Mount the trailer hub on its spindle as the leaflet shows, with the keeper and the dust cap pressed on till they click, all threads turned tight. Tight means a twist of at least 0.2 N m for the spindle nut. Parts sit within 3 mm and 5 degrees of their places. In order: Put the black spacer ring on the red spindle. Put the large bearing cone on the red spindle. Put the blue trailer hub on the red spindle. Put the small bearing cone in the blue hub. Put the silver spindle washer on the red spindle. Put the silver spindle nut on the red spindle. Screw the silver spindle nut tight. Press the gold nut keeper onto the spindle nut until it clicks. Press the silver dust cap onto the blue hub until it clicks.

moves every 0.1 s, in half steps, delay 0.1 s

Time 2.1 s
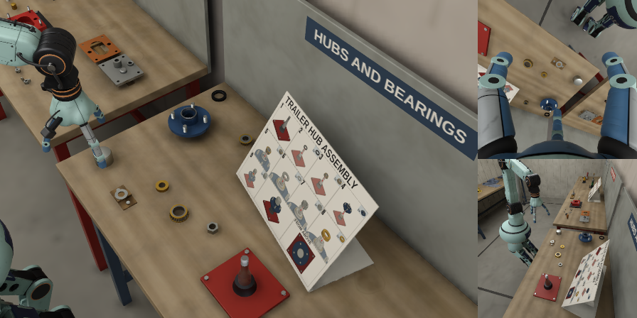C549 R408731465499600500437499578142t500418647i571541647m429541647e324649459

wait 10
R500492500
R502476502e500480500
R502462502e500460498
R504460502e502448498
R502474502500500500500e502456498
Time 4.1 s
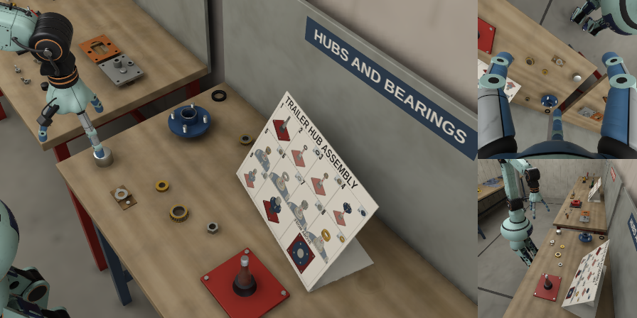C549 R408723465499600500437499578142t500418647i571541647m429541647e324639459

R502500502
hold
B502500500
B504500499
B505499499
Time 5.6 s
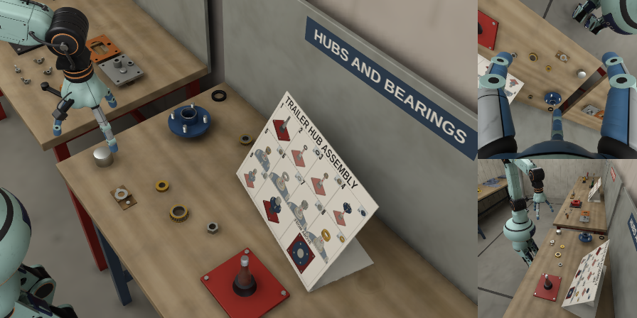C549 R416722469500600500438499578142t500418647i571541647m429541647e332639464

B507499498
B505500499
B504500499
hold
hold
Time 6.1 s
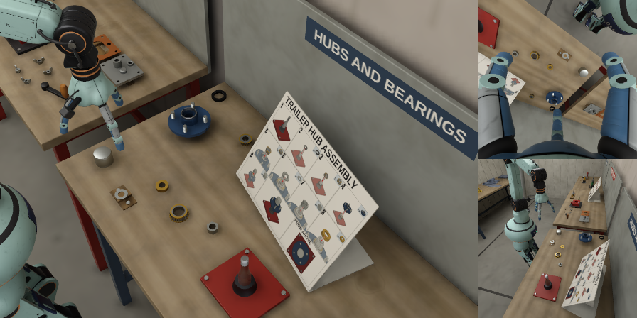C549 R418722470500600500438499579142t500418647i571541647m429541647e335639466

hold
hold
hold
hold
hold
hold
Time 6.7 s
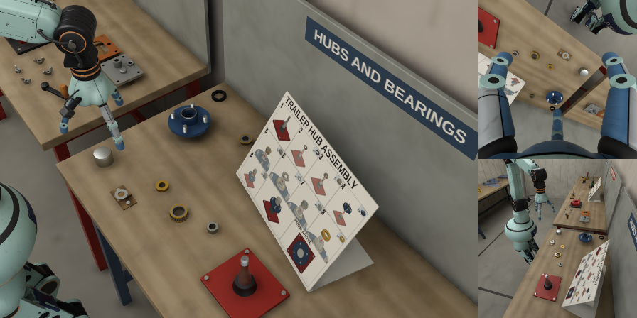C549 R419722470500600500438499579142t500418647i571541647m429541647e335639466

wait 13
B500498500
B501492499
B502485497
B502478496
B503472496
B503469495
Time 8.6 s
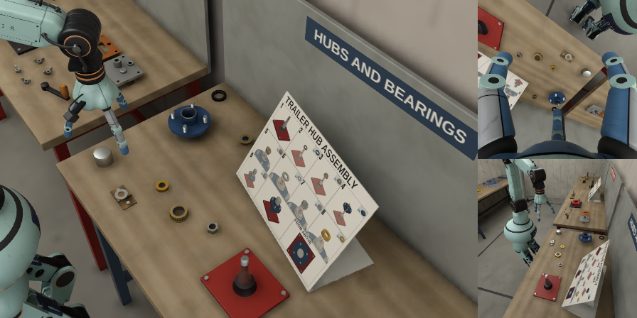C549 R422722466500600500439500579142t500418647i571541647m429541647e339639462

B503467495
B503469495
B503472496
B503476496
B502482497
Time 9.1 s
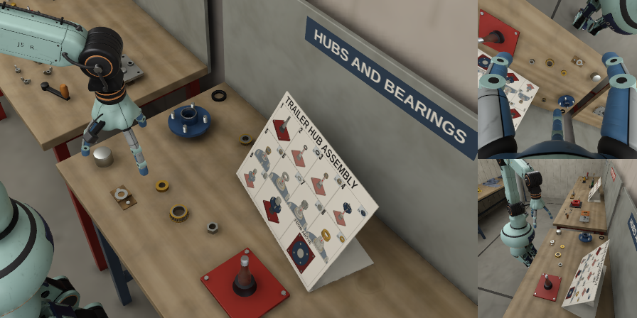C549 R435722452500600501440499580142t500418647i571541647m429541647e350639450

B501490498
B502496499
B510494500
B521485500
B532477500
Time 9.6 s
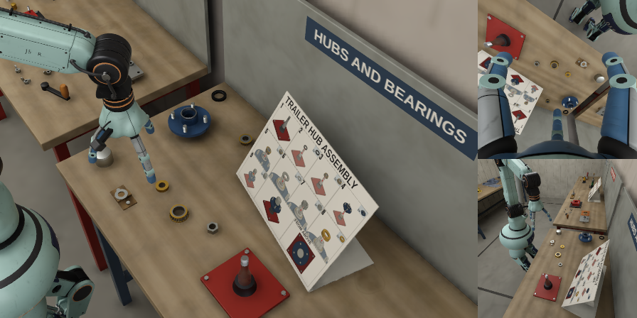C549 R438722448500600500441500581142t500418647i571541647m429541647e356639446

B538472500
B538472500
B531477500
B521485500
B509494500
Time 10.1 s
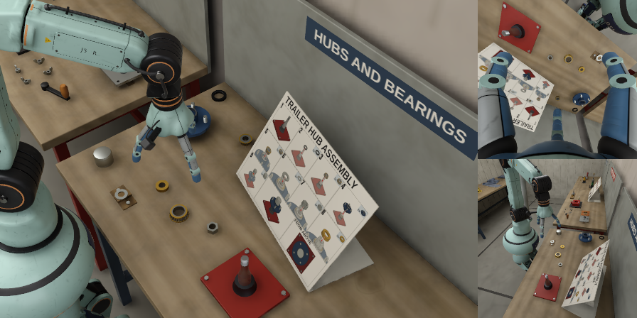C549 R463723448499600500441499581142t500418647i571541647m429541647e378639446

hold
hold
hold
hold
hold
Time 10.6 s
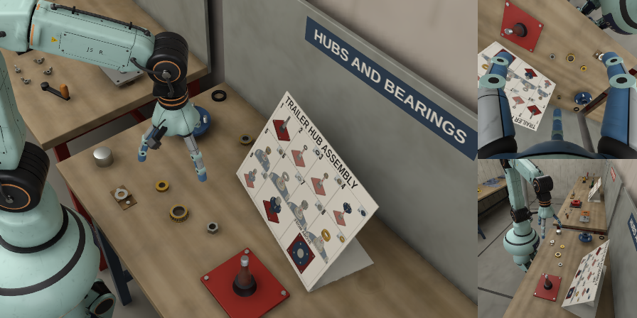C549 R465722448500600500441500581142t500418647i571541647m429541647e381639446

hold
hold
hold
hold
R502506520500498500500t500505500i495497500m505497500
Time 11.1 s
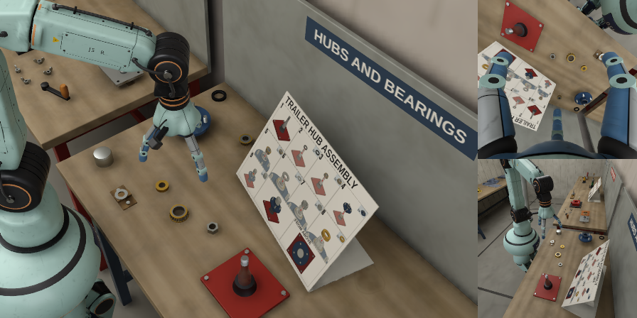C549 R465722448500600500441499581142t500418647i571541647m429541647e381639446

R503514544500496500500t500512500i490494500m510494500
R507524568500494500500t500511500i490494500m510494500
R510530586500492500500t500509499i491495499m509495499
R510536596500490500500t500506500i491495500m509495500
R510536598502490498500t500505500i490495500m510495500
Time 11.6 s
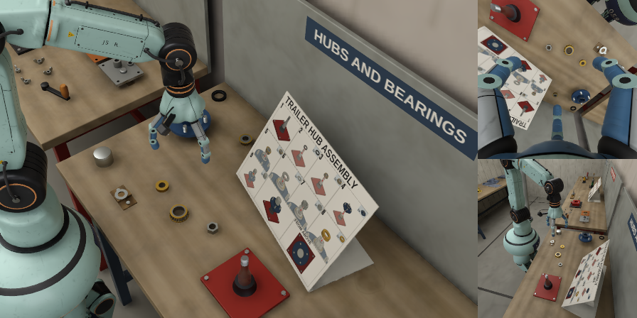C549 R467728464499600499437500577118t500432647i558533647m442533647e385639447

R510536602502490498500t500506500i490494500m510494500
R510538602502492500500t500507500i490494500m510494500
R510540600502492500500t500508500i490494500m510494500
R510538598502490500500t500508500i496498500m504498500
R510538600502490500500t500508500i496498500m504498500
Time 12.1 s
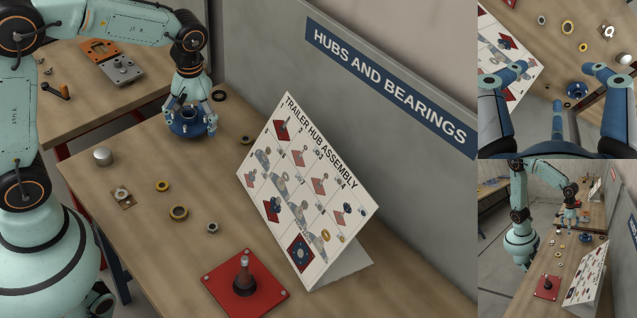C549 R470738491500600499430501572088t500443647i543525647m457525647e398642454

R510540600502490500500t500509500
R510542600504490500500t500499500i496498500m504498500
R510544598504490500500t500511499i481489496m519489496
R510544596502490500500t500505499i495497499m505497499
R510542596502492498500t500516498i486492497m514492497
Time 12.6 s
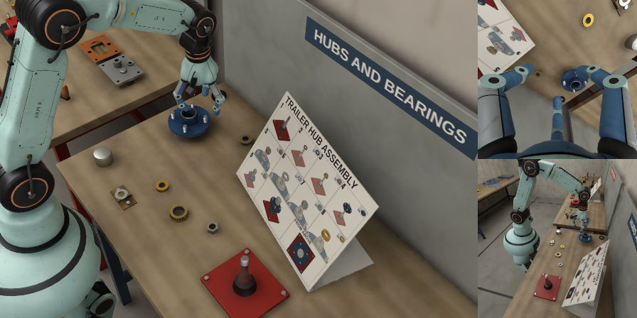C549 R472749518499600499424500564063t500454646i532518645m468518645e411649468

R510544596502492498500t500498501i510505502m490505502
R510546596502490500500t500496501
R510548596502490500500
R510548594502490500500
R510550594502490498500
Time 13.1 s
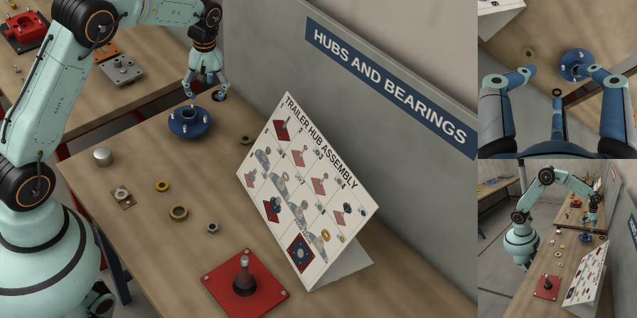C549 R475762544499600499418500558074t500455647i539522647m461522647e420662485

R510552594504492496500
R510554592506492496500
R510556590506490496500
R510560586506490496500
R510564586506490496500
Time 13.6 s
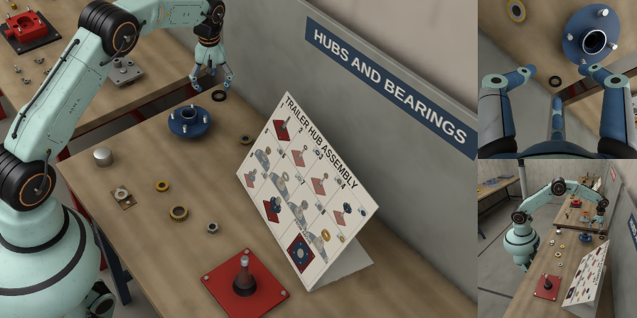C549 R478776569502600501413501550075t500454647i540523647m460523647e426681502

R508568582506490496500
R509572574504492498500
R509572560504492498500
R507568544502492498500
R505554526
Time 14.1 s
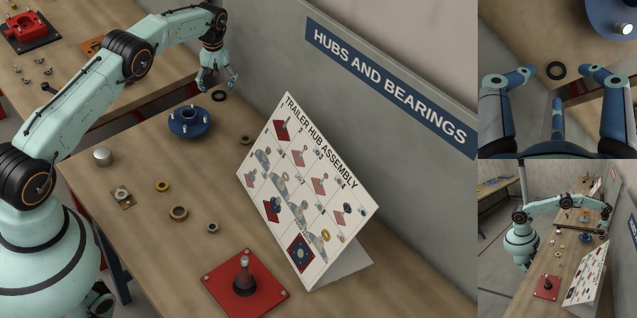C549 R480795589503600504409501542075t500454647i540523647m460523647e429709516

R504542512502496500500
R502522504
R502508502
hold
hold
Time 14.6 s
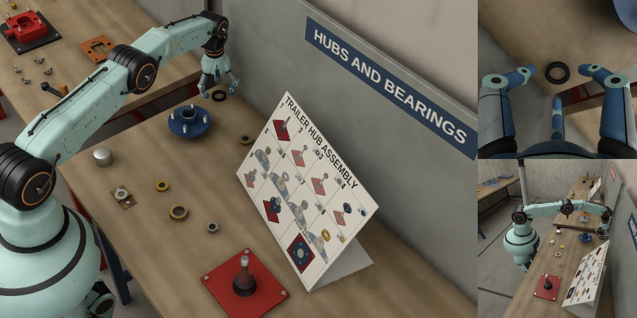C549 R480802592503600505408501540075t500454647i540523647m460523647e430722518

R500522502t500505496i495498496m505498496
R500540502
R500540502498500500500t500505495i495497494m505497494
R502526502t500505494i496498494m504498494
R500516502t500505494i496498494m504498494
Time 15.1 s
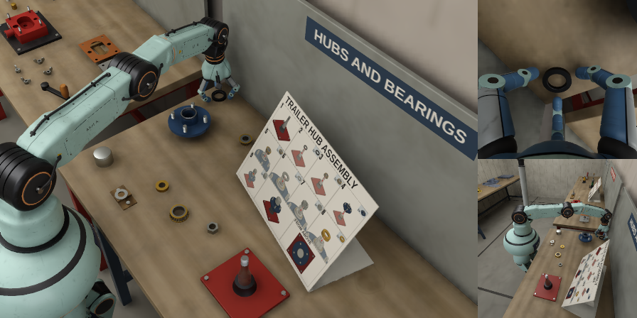C549 R480809592503600504408501540062t500460642i534519642m466519642e430729519

R500510500t500504495i496498494m504498494
R500510500i496498494m504498494
R502510500t500501498i496498496m504498496
R500508500t500502498i496497498m504498498
R500510500t500502497i496497499m504497499
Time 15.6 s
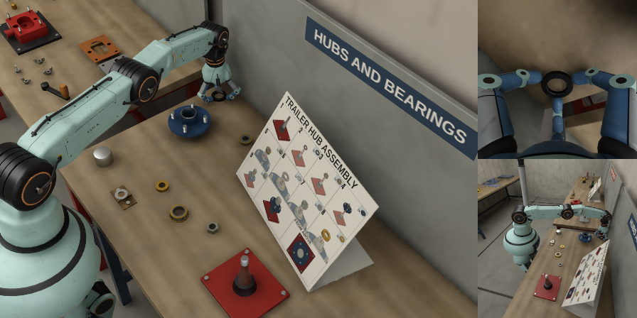C549 R480811592503600504408501540049t500466635i527516633m473516633e430733519

Rt500504499i496497500m499500500
Rt500504499i500500501
Rt500501502i498500500m504498499
Rt500502500i495498498m508496496
Rt500504499i493496497m511494495
Rm509495496
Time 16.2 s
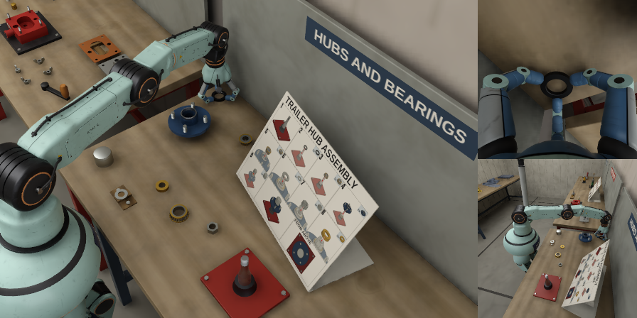C549 R480812592503600504408501540044t500468634i525514632m474515632e430734519

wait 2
R500502500
R500488500
R500468496
R502442480500504500500
R505424460500508500500
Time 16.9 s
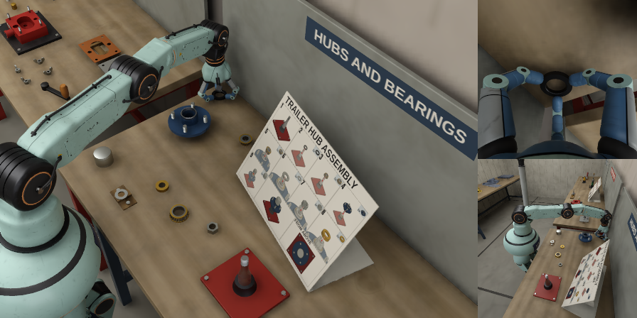C549 R480809592503600504408501540043t500468634i525514632m475514632e430729519

R507422438500508500500
R508432420500508502500
R508440408498508504500
R510448402496508504500
R510456402494508504500t500505498m506497497
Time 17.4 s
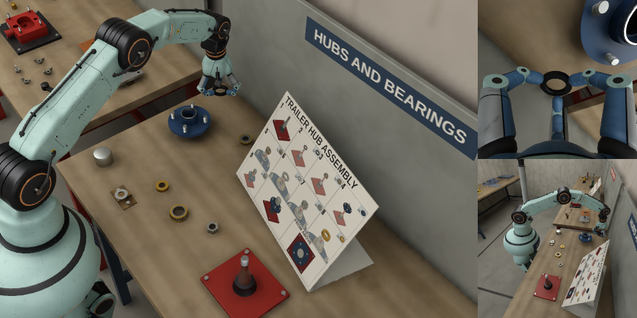C549 R482791574503600504412500547042t500468634i524514631m476514632e431694508

R512460400494508504500
R512466398494510504500
R512470396496510502500
R512472396496508502500
R512472396496508502500
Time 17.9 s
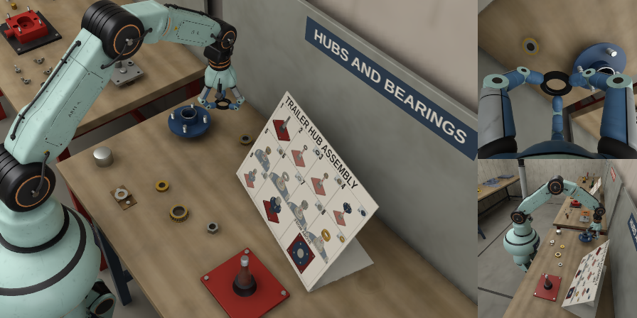C549 R485780546501600501416500554042t500468634i524514631m476514632e430675493

R512474394498508502500
R512478392498508502500
R512480394498508500500
R512480394498508500500
R510482392498508500500
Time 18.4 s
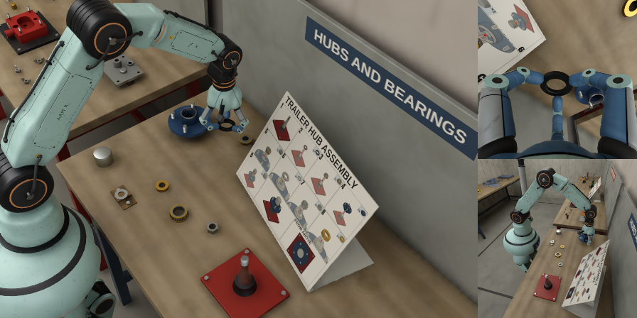C549 R487774518500600501420500561042t500468634i524514631m476514632e428662477

R510484394498510500500
R512484394498510500500
R512486392498508502500
R512488392498508502500
R512490390498508500500
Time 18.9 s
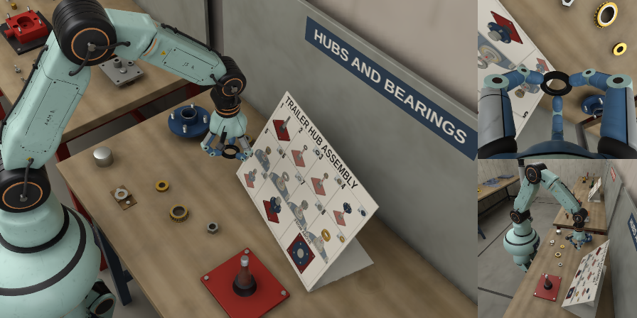C549 R490769488500600501426500567042t500468634i524514631m476514632e425655463

R512492394498508500500
R512492394498508500500
R512494390498508500500
R510496392498510500500
R510498394498510500500
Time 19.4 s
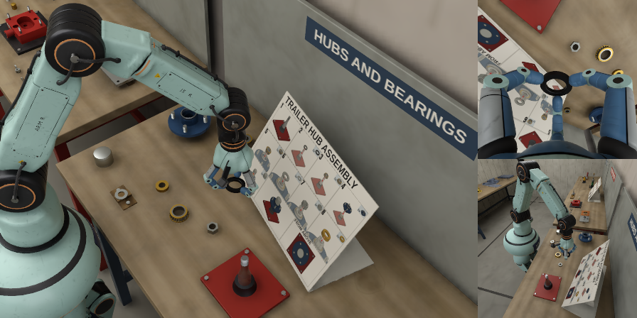C549 R493767459500600501431500573042t500468634i524514631m476514632e424652451

R512500392498508500500
R512506390498508500500t500505498i495497499
R512510392498508500500
R510516406498508500500
R508522422498508500500
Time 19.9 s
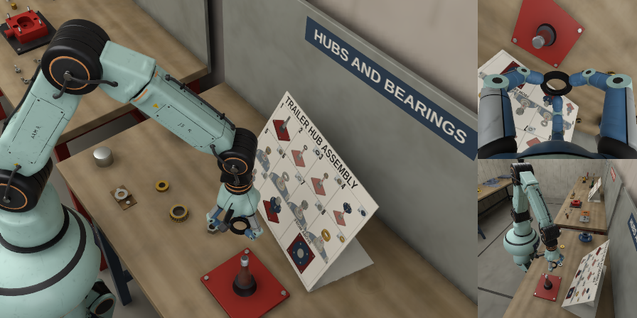C549 R496768429500600501437500578042t500469634i524514632m476515632e427653441

R507524446
R505526468498502500500
R502516486
R500506496i495496497m505496497
hold
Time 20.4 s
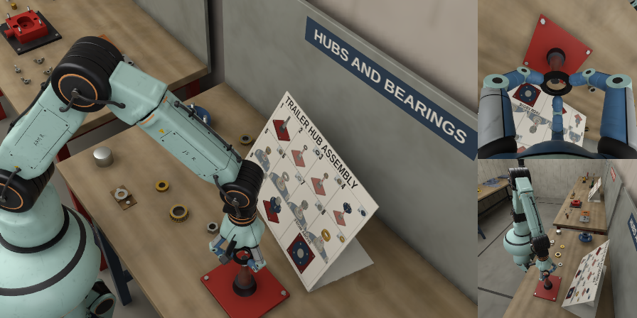C549 R497774416500600500441500580042t500469634i524514632m476515632e432657435

hold
R504512504
R506524506
R504536504
R502544502
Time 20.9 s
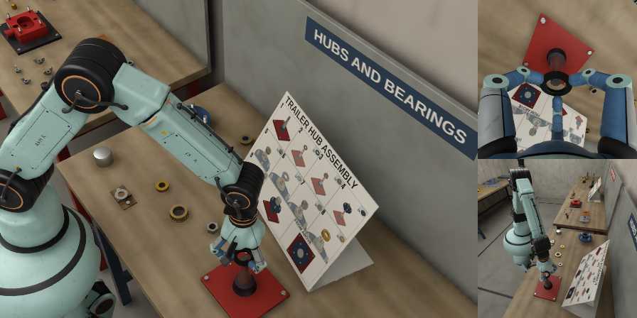C549 R498776416500600500441500580042t500469634i524514632m475514632e434658435

R500552500
R500556500
R500558500
R500556500
R500544500
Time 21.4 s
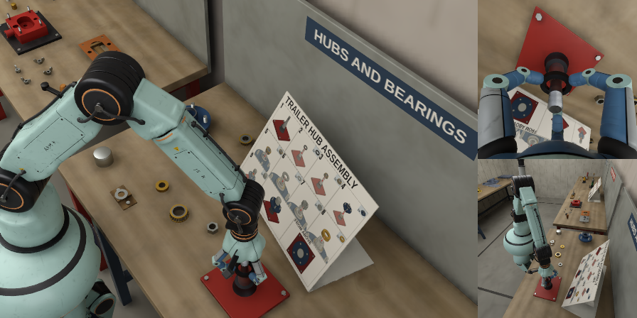C549 R498791417499600500441500580042t500469634i524514632m475514632e441665433

R500532500
R500516500
Rt500505498i494497498m504497499
hold
hold
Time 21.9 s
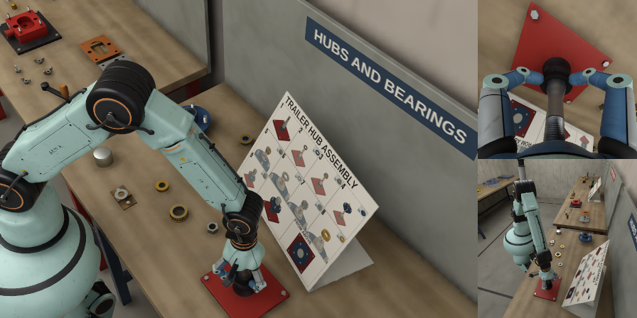C549 R498797417500600500441500580042t500469633i525513632m476514632e445668432

Rt500503500i496498500m502498501
Rt500494507i507504510m492504510
Rt500471516i526515517m473515517
Rt500459513i536522513m461523513
Rt500463505i533520505m464521504
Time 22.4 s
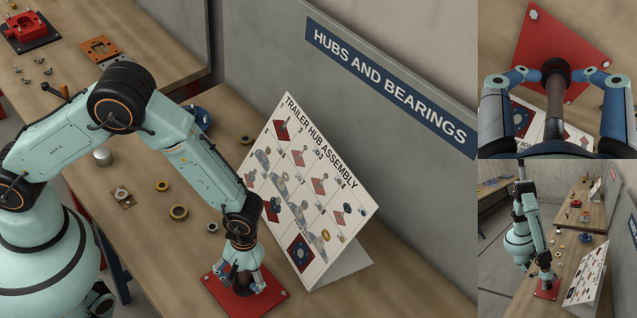C549 R498798417500600500441500580063t500459642i534519643m466519643e445669432

Rt500478498
R500500500t500489498i512507498m490506498
Rt500497500
Rt500498500
Rt500499499
